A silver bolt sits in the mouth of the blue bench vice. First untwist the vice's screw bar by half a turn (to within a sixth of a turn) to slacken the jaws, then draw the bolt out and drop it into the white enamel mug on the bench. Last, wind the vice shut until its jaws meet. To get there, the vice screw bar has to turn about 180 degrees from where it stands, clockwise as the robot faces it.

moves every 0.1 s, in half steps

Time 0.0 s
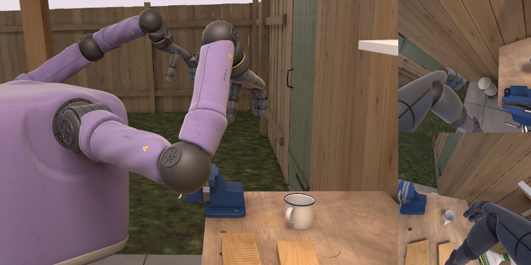C514 R524550485501600500575499567082t517489604i526592607m507592607e490561420 L484540580500600500426500433082t517511604i526408607m507408607e407516608

R497500499 L497500499
Lt509494502i500497499m500497499
Lt536472499i500489497m500489497
L496502500t551446486i500473488m500473488
Lt540427469i500472486m500472486
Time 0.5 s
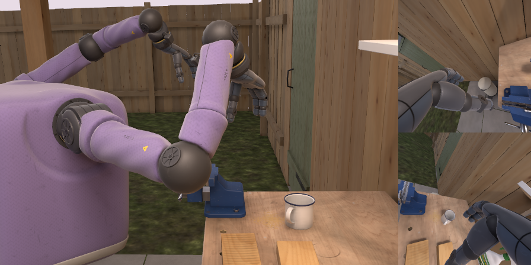C514 R524550485501600500575499567082t517489604i526592607m507592607e490560420 L484540580500600500426500433076t550488604i526397603m507397603e407516608

Lt503424459i500478486m500478486
Lt483447470i500488490m500488490
Li500492492m500492492
Lt490492496i500495494m500495494
Rt500501500i500499500m500499500 Lt495497499
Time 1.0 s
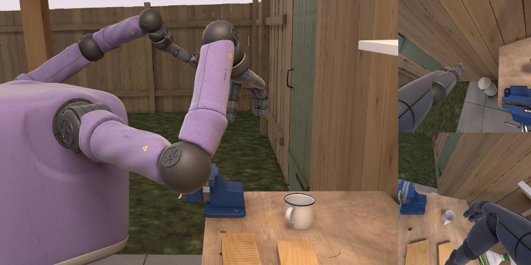C514 R524550485501600500575499567082t517489604i526592607m507592607e490560420 L483540580500600500426500433026t554413564i526371586m507371586e407516608

Rt500511501i500488500m500488500 L492514495496504498500
L485532486491510496500t499500500
Rt500515501i500489500m500489500 L477554477484516496500
Rt500513500i500489500m500489500 L470570469478520495500t499500500
Rt500513500i500488500m500488500 L467580464475522494500
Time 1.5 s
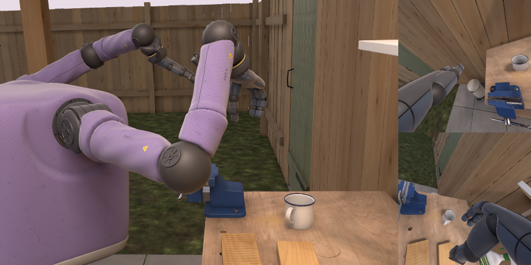C514 R524550485501600500574499567057t517505606i526578607m507578607e490560420 L480551575503599489419496442026t552412563i526371585m507371585e404523617

Rt500513500i500488500m500488500 L466584462474524492500
Rt500512500i500488500m500488500 L466586462474524492500
Rt500510500i500488500m500488500 L466586462474524492500
Rt500502499i500496499m500498499 L466586462474524492500
Rt501514496i500489496m500494498 L466588462473524493500
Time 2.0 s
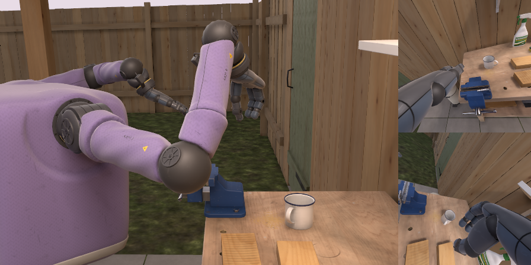C514 R524550485501600500574499567025t517520605i526561606m507561606e490560420 L470576563504593462407490466026t552412563i526371585m507371585e400543629

Rt500502500i500497500m500497500 L468586463473524493500
L468586463474524492500
Rt500505499i500495499m500498500 L468586463476524491500
Rt502520493i500486494m500493497 L468586463474524492500
Rt500498500i500501500m500501500 L474588464478520495500
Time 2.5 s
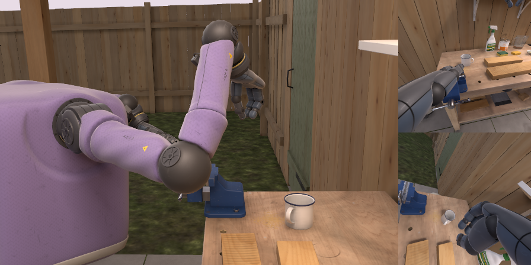C514 R524550485501600500574499567007t517530603i526554605m507554605e490560420 L463597553500582443401491488026t552412563i526371585m507371585e393568635

L484590470484516496500
Rt499487504 L492566479491510496500
Re506508506 L495528491
Rt500498501 L496506498
Re509512511
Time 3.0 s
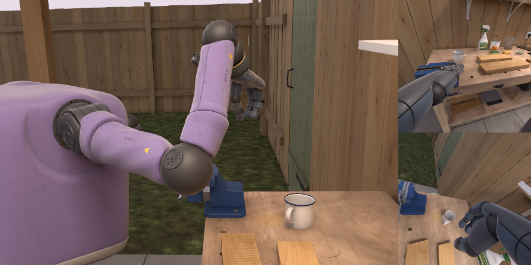C514 R524550485501600500575499567019t517522606i526558606m507558606e491562421 L460610549497577436400493497026t552412563i526371585m507371585e390579633

hold
Re509512511
hold
Re511514514
R492508507501502502500e512516521 L498516497
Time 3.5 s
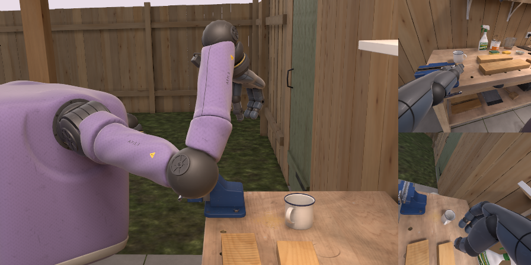C514 R524550485501600500575499567019t517522606i526558606m507558606e493565424 L460610549497577437400493497026t552412563i526371585m507371585e390579633

R486520527505508504500e510518517 L501548490497502499500
R478536548508516509500e506512510 L504570484
R470548567512524512500 L506576483
R468550571513526513500 L505568485
R468546563510522513500 L499560487
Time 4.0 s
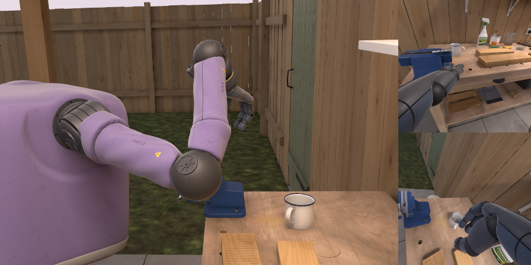C514 R517561501492599510585502552019t517522606i526558606m507558606e495567427 L462628545496576436400493498026t552412563i526371584m507371584e390589629

R473540556508520509500e500470493 L496556486
R475538552509520507500e510484513 L497554490
R474540553506520506500e528524544 L496558500m500499499
R474540558503518505500e541546571 L496560509i500501502
R473544563501520502500e542552585 L498560520
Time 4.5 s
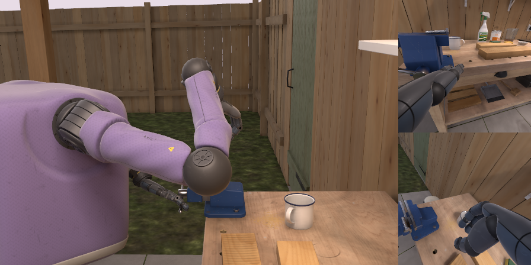C514 R512570515488598516592505538019t517522606i526558606m507558606e500568434 L462640544497577436400494498028t552412563i526369582m507369582e388596625

R466552572497524499500 L498564539m500500501
R464552575496524498500e535540612 L499560552m500502503
R467544566495520496500e526500587 L499544557m500503504
R474538553492518495500e524466560 L500526554
R477534547491516493500e523450554 L499514549m500502502
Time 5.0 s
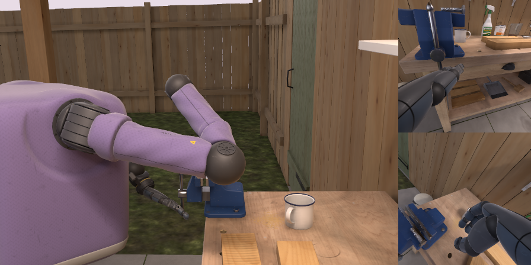C514 R504583534495599514599503517019t517522606i526558606m507558606e509572458 L462652556496577436400494499025t552412563i526371586m507371586e386594628

R477534547491516493500e521444558 L500506551m500501501
R475536548490516492500e516440570 L503496552
R477536547489516493500e510442578 L505490551
R477538547489516493500e501448588 L504484554m500499499
R474552553488518491500e495458601 L503470556e501440525
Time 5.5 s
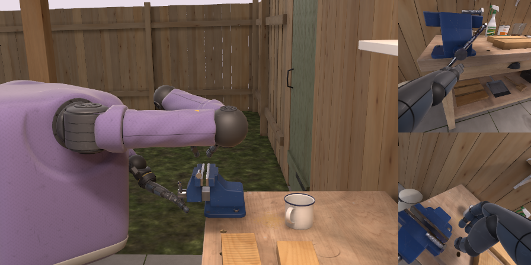C514 R498593547503600504600497502019t517522606i526558606m507558606e513557478 L462651569495576436400493499024t552412563i526372587m507372587e386585633

R475560552489518490500e486470602 L504462554m500498498e497444525
R484554531494512494500e489482563 L507460543e491460520
R493542509e494492525 L506466529
R499524498500500500500e497496507 L504478511
L503490505i500498497
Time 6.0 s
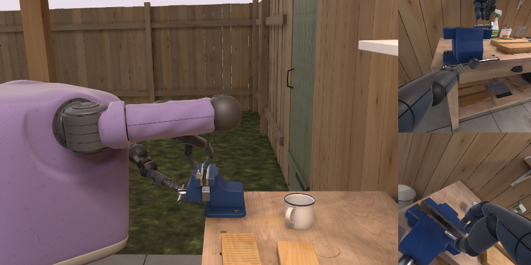C514 R496603553507600500600493495019t517522606i526558606m507558606e511552493 L462644576496576436400493498025t552412563i526371586m507371586e385576637

Li500498497
Li500498497
Li500498497
Li500498496
R496502498 Li500497496
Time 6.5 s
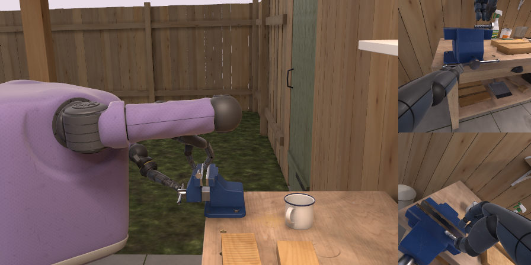C514 R496604553507600500600493495019t517522606i526558606m507558606e511552493 L462644576496576436400493498026t552412563i526370585m507370585e384576637

hold
Li500498497
R499500498 Li500499498
Lm500501501
hold
R496510498
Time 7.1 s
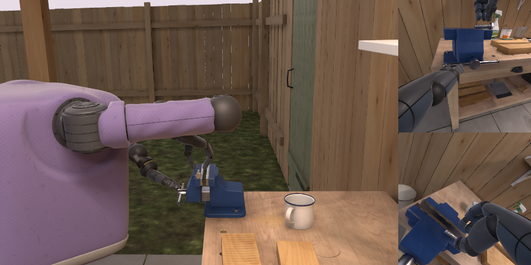C514 R496604553507600500600493495019t517522606i526558606m507558606e511552493 L462644576496576436400493498026t552412563i526370584m507370584e384576637

R493522500e498502508
R493526500e497496511
R497522499e498494508
R499516498e499496503
hold
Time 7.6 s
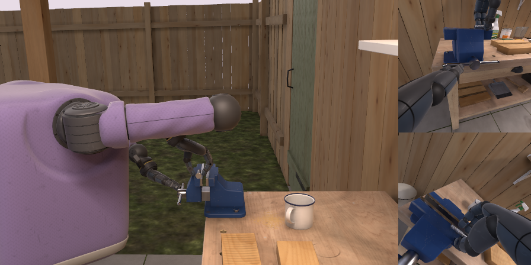C514 R495609553507600500600493495019t517522606i526558606m507558606e511552494 L462644576496576436400493498026t552412563i526370584m507370584e384576637

hold
hold
Rt500503500i500498500m500498500
Rt500506500i500496500m500496500
hold
Rt500505500i500496500m500496500
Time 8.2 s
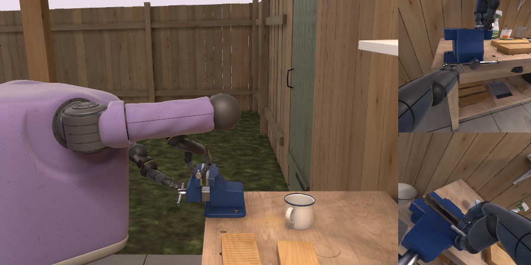C514 R495609553507600500600493495012t517527606i526555606m507555606e511552494 L462644576496576436400493498026t552412563i526370584m507370584e384576637

Rt500505500i500496501m500496501
Rt500505500i500496501m500496501 Li500499498
Ri500495500m500495500
Rt501509497i500494497m500497498
Rt502522491i500486493m500493496 Li500499499
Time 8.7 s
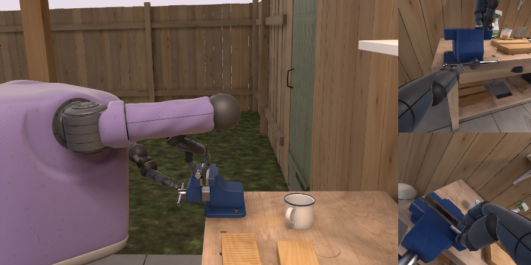C514 R495609553507600500600493495005t517529606i526551607m507551607e511552494 L462644576496576436400493498026t552412563i526370585m507370585e384576637

Rt504533482i500480487m500489494
Rt505534481i500479487m500488494
Ri500478487m500488494
hold
hold
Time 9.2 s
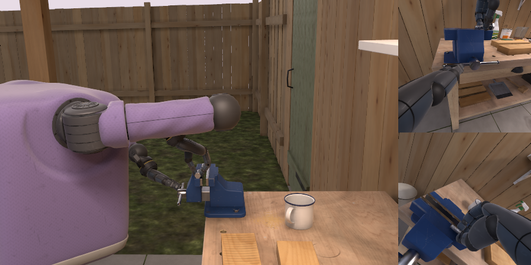C514 R494609553507600500600493495003t517531605i526550606m507550606e511552495 L463643576496576435400493498026t552412563i526370584m507370584e384576637

R501486497e498478501 L495516491
R502468499e497456499 L489530481
R503446498e496442493 L487540463
R510434494e496444481 L493542446i500500501e506518487
R542450484 L495534433e499568471
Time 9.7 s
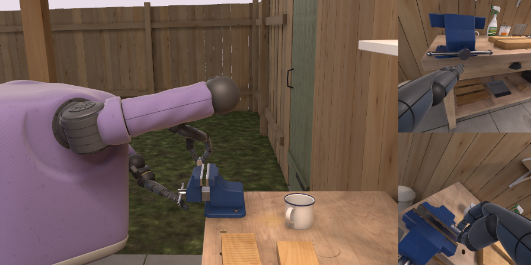C514 R497597552507600500600493495003t517531605i526550606m507550606e510541492 L461652567496576436400493498026t552412563i526370584m507370584e387580634

R573474475 L495522426e486582469
R591496469 L493506427
R595508468 L496486428
R597514467 L496472435
R594514467e503512442 L496462442
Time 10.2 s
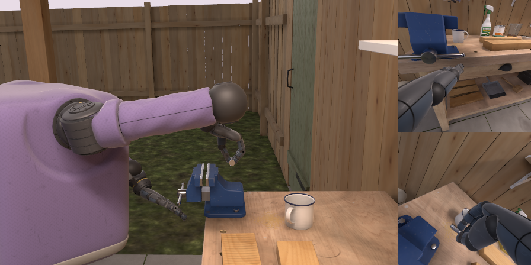C514 R522597544507600499600493495003t517532605i526550606m507550606e512542474 L460649549496576436400493498026t552412563i526370585m507370585e385597626

R594514467e500510449 L496464458
R594512467e499510456 L495472473
R595514468e497512464 L498486489
R595512468e497510472
R593514468e499510482 L497500499
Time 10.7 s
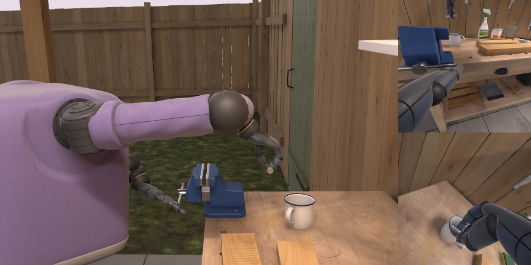C514 R549600535507600499600493495003t517532605i526550606m507550606e511545462 L460644544496577436400493498026t552412563i526370585m507370585e387597625

R591518469
R581528472
R567542476
R542556484
R521562492
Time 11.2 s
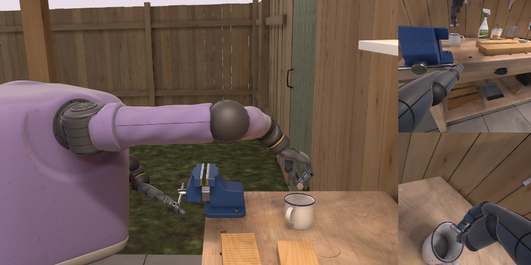C514 R567611529507600499600493495003t517532605i526550606m507550606e512550462 L460644544496576436400493498026t552412563i526370585m507370585e387598625

R508554498
R500540500
R497522499e500504504
Re500496504
hold
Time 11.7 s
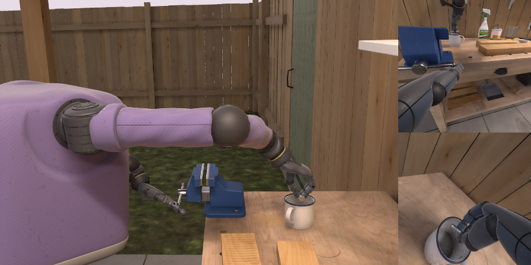C514 R568619529507600499600493495003t517532605i526550606m507550606e512553463 L460644544496576436400493498026t552412563i526370585m507370585e387598625

hold
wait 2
R496500500
L496502498
hold
R498498501
